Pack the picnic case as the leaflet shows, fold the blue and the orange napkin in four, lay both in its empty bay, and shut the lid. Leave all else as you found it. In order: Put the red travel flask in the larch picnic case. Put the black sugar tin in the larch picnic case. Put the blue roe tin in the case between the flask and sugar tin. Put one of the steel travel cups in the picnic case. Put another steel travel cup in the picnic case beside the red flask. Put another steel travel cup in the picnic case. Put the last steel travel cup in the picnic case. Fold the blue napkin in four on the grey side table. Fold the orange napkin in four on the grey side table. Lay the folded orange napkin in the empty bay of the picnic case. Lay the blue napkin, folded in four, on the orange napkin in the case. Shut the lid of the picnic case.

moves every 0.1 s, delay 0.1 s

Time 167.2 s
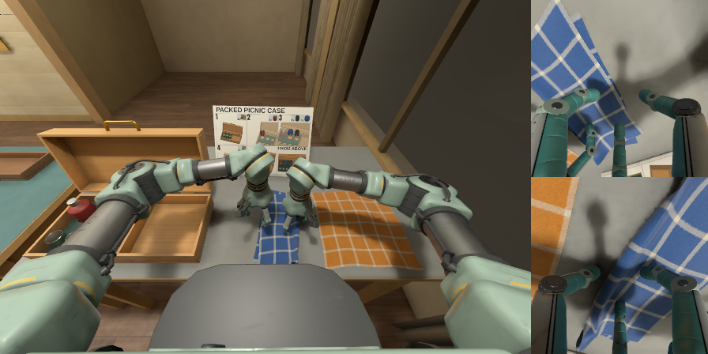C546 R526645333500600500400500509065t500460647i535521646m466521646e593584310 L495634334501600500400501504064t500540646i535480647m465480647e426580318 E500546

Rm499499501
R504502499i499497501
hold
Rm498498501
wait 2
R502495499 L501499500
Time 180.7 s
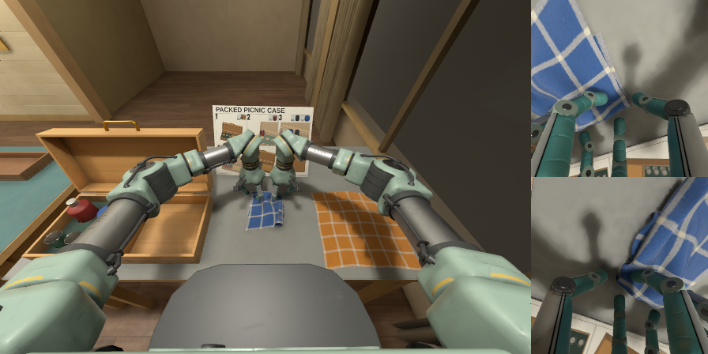C546 R515641363496600500400496502045t500469647i526515647m474515647e572577319 L489641364504600500400504502045t500531646i526485647m474485647e432579319 E500546

R500459498 L500458499
R500461498 L500461499
R500469499 L500469499
R500480499 L500481498
hold
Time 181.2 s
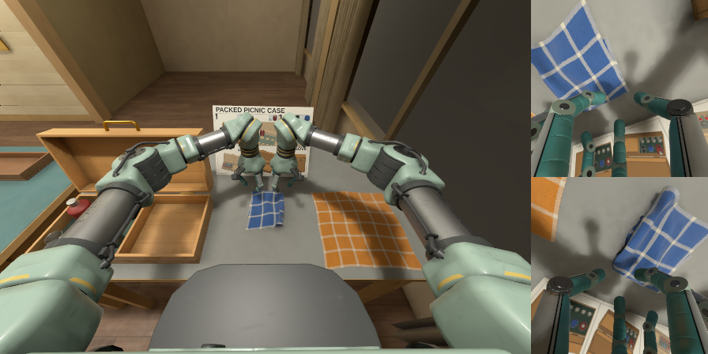C546 R515628364496600500400496502048t500468647i528516647m472516647e574570320 L489628364504600501400504502048t500532646i527484647m472484647e431571321 E500546

L499496499
hold
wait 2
R500508490 L500507489
R500517481 L500516480e494519495
R499526473 L500526471
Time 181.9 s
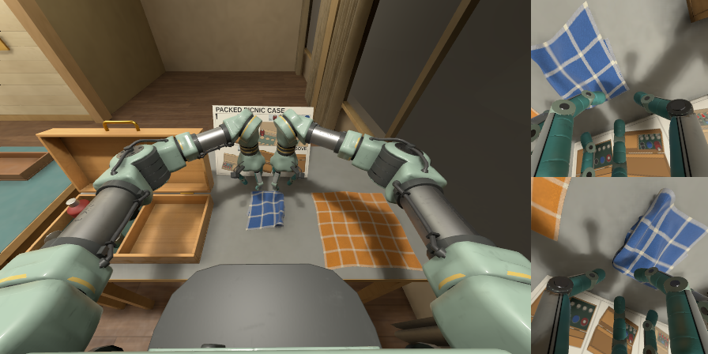C546 R515628362496600500400496502048t500468647i528516647m472516647e575570320 L489628363504600501400504502048t500532646i527484647m472484647e429572320 E500546

R499530471 L500529469
R499529475 L499529474
R500527482 L499526481
R500522491 L500522490
R500518497 L500518497
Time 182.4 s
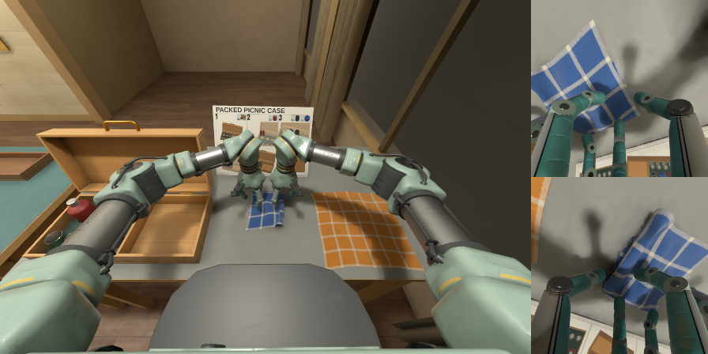C546 R515638354496600500400496502048t500468647i528516647m472516647e578577318 L489638354504600501400504502048t500532646i527484647m472484647e426580318 E500546

R500511503 L500511503
R500505507 L500505507
R500501509 L500500509
R500499510 L500499510
R500498510 L500498510
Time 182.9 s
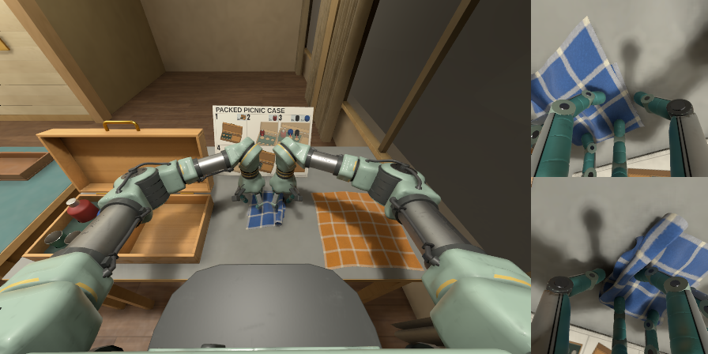C546 R515644355496600500400496502048t500468647i528516647m472516647e577580317 L489643355504600500400504502048t500532646i527484647m472484647e427583317 E500546

R500498510 L500499510
R500498510 L500498510
R500498509 L500498509
R500498506 L500498506
hold
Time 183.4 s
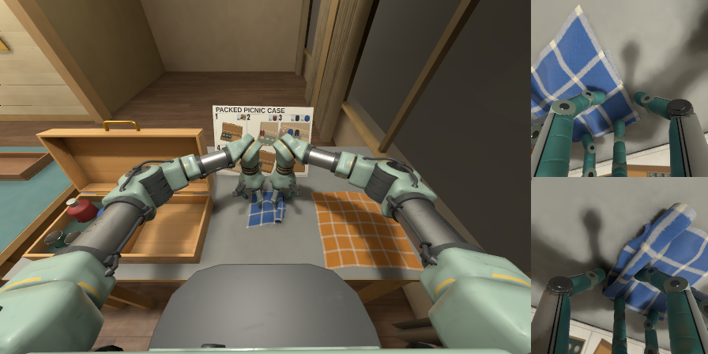C546 R515644360496600500400496502048t500468647i528516647m472516647e574579318 L489643360504600500400504502048t500532646i527484647m472484647e430582318 E500546

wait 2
R500499499
hold
L500499500
L500499503
L500499505
L500499507
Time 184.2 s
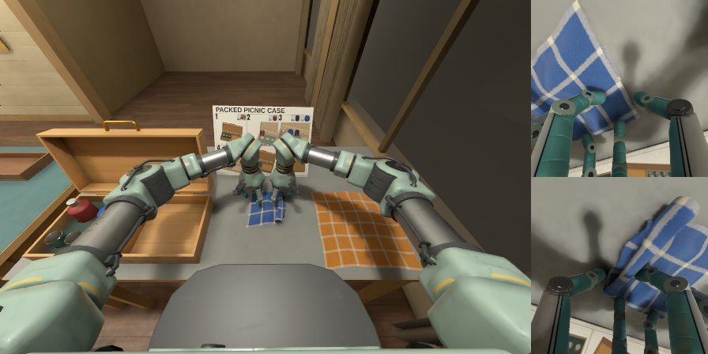C546 R515644360496600500400496502048t500468647i528516647m472516647e574579318 L489643361504600500400504502048t500532646i527484647m472484647e431582318 E500546

L499499507
L499499507
L499499506
hold
hold
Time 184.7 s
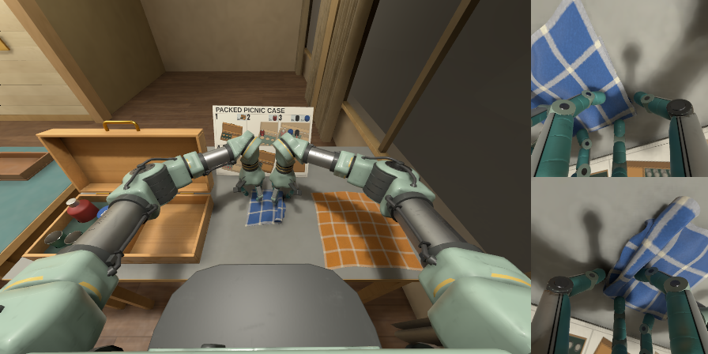C546 R515644360496600500400496502048t500468647i528516647m472516647e574579318 L489644364504600500400504502048t500532646i527484647m472484647e432581319 E500546

hold
hold
R500483499t500496500i503502500m496502500 L500483499t500504500i504498500m497498500
R500468499500499500500 L501468498500501500500
R504452502500493500500 L503452494500509500500
R509450504501485500500 L506448488500519501500m498499500
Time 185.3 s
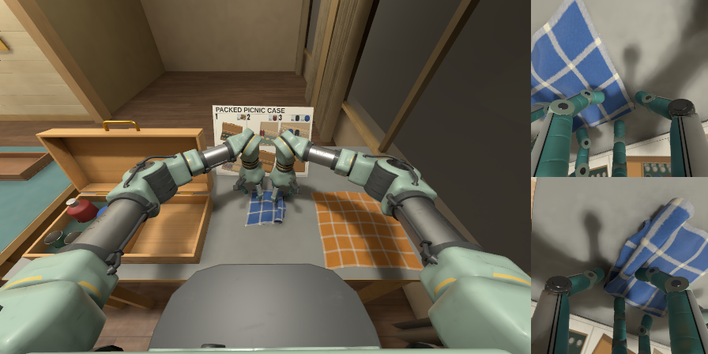C546 R515638360496600500400496502054t500465647i530518647m469518647e575575319 L489638364504600501400504502054t500535646i530483647m470482647e431576320 E500546

R517460508501473499500 L511458479501533501500
R522476510501466499500 L515473473501545501500
R519489509500471499500 L517488468501553500500
L518496467500557500500
R504498502500493500500 L519500467500558500500
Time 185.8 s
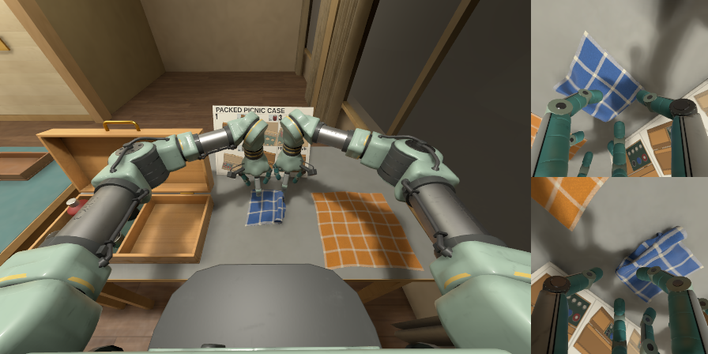C546 R521626364497600500406497467056t500464647i531518647m469518647e578565320 L494626356503600500414503552056t500536646i531482647m469482647e430567322 E500546

L519502466500558500500
L519501466501558499500
R500499498501499500500 L519501466500558499500e510495502
R503500500501494500500 L519501466500558499500e511496502
R507501502501488500500 L519502467500558499500
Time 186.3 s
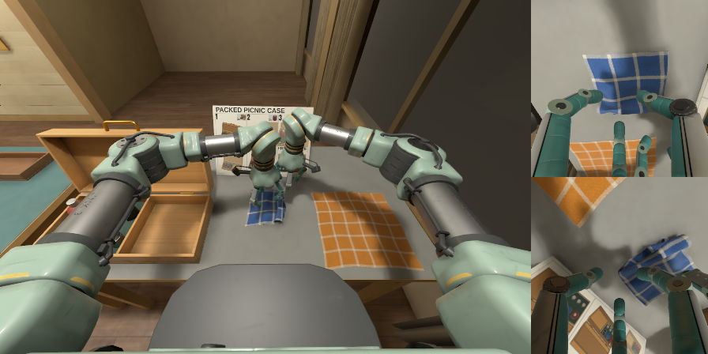C546 R522626364497600500407497463056t500464647i531518647m469518647e579565320 L502627343503600498478503597056t500536646i531482647m469482647e434564322 E500546

R512502504500480499500 L519501468500558499500
R515502505500475499500 L519501469500558498500
R516502505501470499500 L520501469500558498500
R517503504501468499500 L519502470500558498500
R517503503501466499500 L520501470500558498500
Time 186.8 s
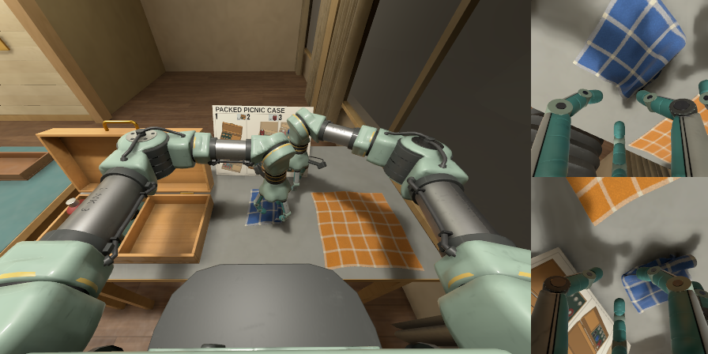C546 R526627366498600500419498441056t500464647i531518647m469518647e581563319 L509627331502600496548502588056t500536646i531482647m469482647e438561323 E500546

R518504502501465499500 L520502471500558497500
R517504500500464499500 L521501472500558497500
R517504499500464499500 L521501472499558497500
R515503498500466499500 L521501473499558497500
R514503498500470499500 L521501474499558497500
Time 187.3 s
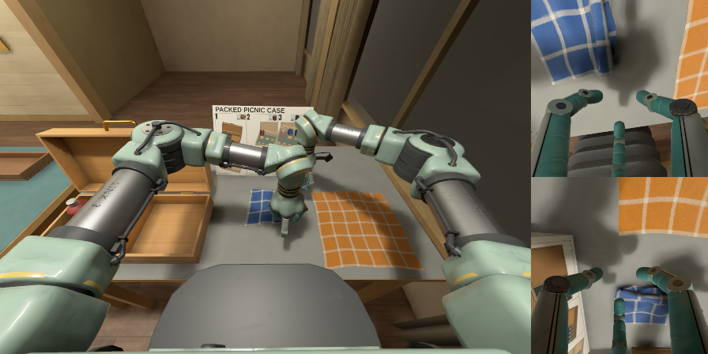C546 R534630367499600500460499408056t500464647i531518647m469518647e585561318 L518628319501600494598500518056t500536646i531482647m469482647e449556324 E500546

R510502498500477500500 L521502474499558496500
R506501498500485500500 L521502475499558496500e526497498
R503500499500490500500 L521502475499558496500
R502499499500493500500 L521501475499558496500
R502499498500494500500 L521501474499557495500
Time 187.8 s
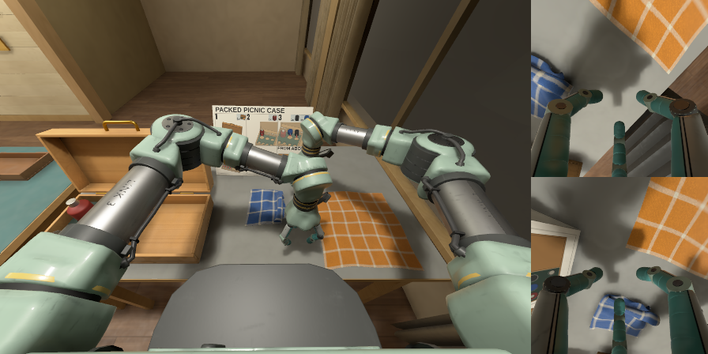C546 R538631367500600499486499401056t500464647i531518647m469518647e587560318 L526630310500600492586495448056t500536646i531482647m469482647e458554323 E500546

R502499498501494500500 L521501475499557495500
R502499498501494500500 L520501475499555495500
R501499498500494499500 L519501477499552495500
R501499498500496499500 L515500482499542496500
R500499498500497500500 L510500487499530497500
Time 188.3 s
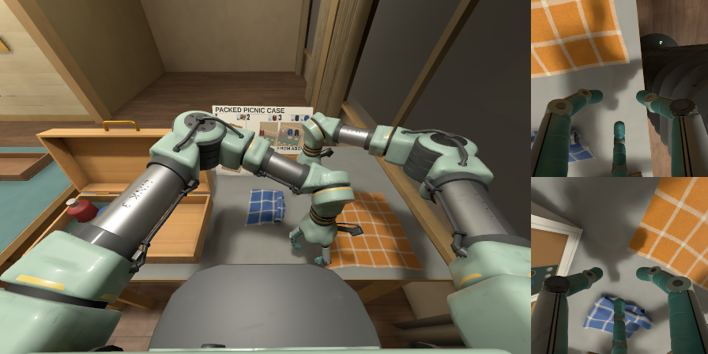C546 R539631367500600500495500400056t500464647i531518647m469518647e587560317 L535631300500600490518490402056t500536646i531482647m469482647e471550320 E500546

L505500492500517498500
R499499499500499500500 L502499495500508499500
R499499499
hold
L499499499
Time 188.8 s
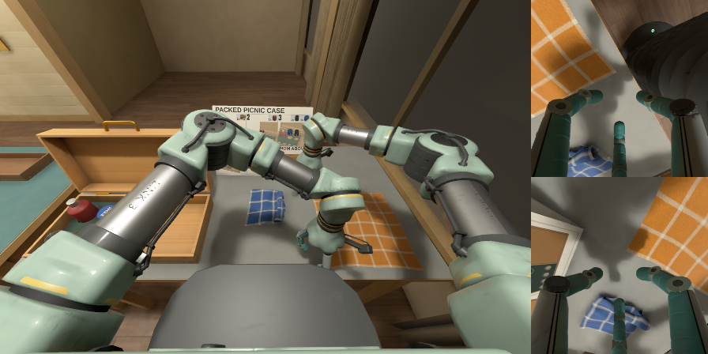C546 R539631367500600500497500400056t500464647i531518647m469518647e588560317 L537631297500599490497490401056t500536646i531482647m469482647e473550319 E500546

hold
B500497500
B500488500
B500475500
B499462500
B499452500
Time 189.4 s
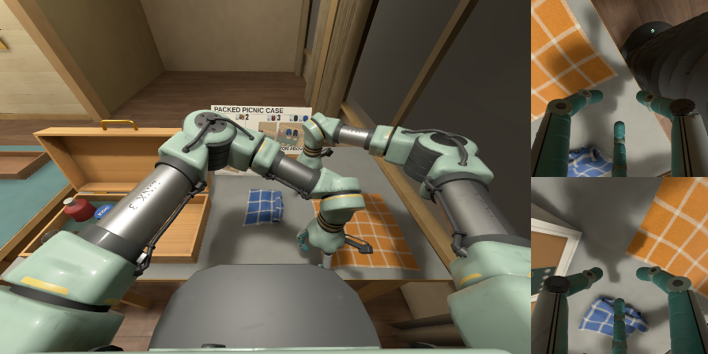C546 R540631367501600500497500400056t500464647i531518647m469518647e593560317 L538631297500599490497490401056t500536646i531482647m469482647e478550319 E500546

B499444499
B500441499
B500442500
B500446500
B499453500
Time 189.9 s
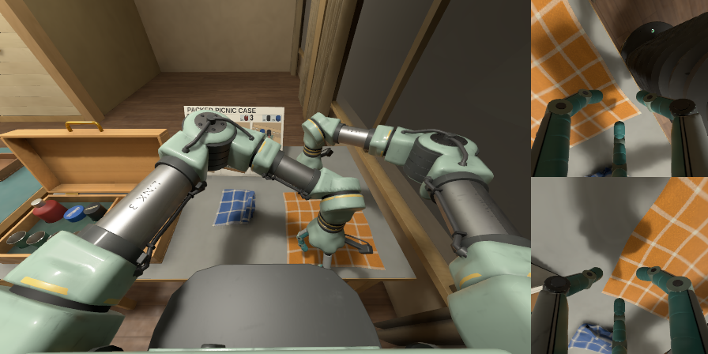C546 R539632367500600500497500400056t500464647i531518647m469518647e589560317 L537631297499599490497490401056t500536646i531482647m469482647e474550320 E500546

B499464500
B500477500
B500490499
hold
hold
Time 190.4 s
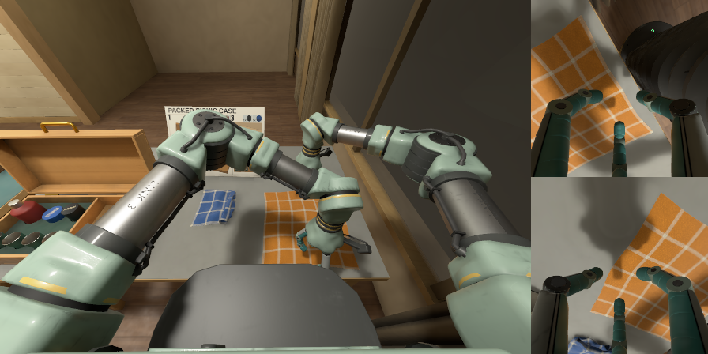C546 R537631367500600500497500400056t500464647i531518647m469518647e585560318 L535631297499599490497490401056t500536646i531482647m469482647e470550320 E500546

hold
hold
hold
hold
hold
